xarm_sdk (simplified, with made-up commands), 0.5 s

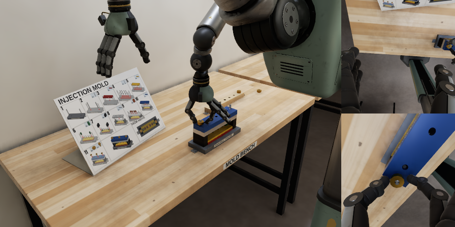R 406 56 127, 0 -1 -100, -79 -61 1, 30, tips 0 -24 145, 23 103 129, 0 23 147, -23 102 129. L 438 350 413, 0 0 -100, 0 -100 0, 126, tips 0 76 145, 23 -74 147, 0 -74 147, -23 -74 147. Base. Camera -247 810 655, 66 -60 -45, -69 -73 -4
right.set_servo_cartesian([406.0, 56.1, 127.3, 179.5, -0.4, -52.1])
right.set_gripper_position(199)
right.move_thumb(0.0, -24.3, 144.8)
right.move_index(23.0, 102.7, 128.8)
right.move_middle(0.0, 23.0, 146.9)
right.move_ring(-23.0, 102.3, 129.4)
left.set_servo_cartesian([438.3, 350.3, 412.7, 179.9, 0.1, 0.0])
left.set_gripper_position(850)
left.move_thumb(0.0, 75.7, 144.9)
left.move_index(23.0, -74.1, 146.5)
left.move_middle(0.0, -74.1, 146.5)
left.move_ring(-23.0, -74.1, 146.5)
base.move(0.0, 0.0, 0.0)

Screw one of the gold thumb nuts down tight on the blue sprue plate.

right.set_servo_cartesian([407.8, 58.9, 126.8, 179.3, -0.2, 11.5])
right.move_thumb(0.0, -24.4, 144.7)
right.move_index(23.0, 101.8, 129.2)
right.move_middle(0.0, 22.7, 146.9)
right.move_ring(-23.0, 102.4, 129.7)
left.set_servo_cartesian([438.4, 350.1, 412.7, 180.0, 0.1, 0.0])
base.move(0.0, -0.2, 0.0)
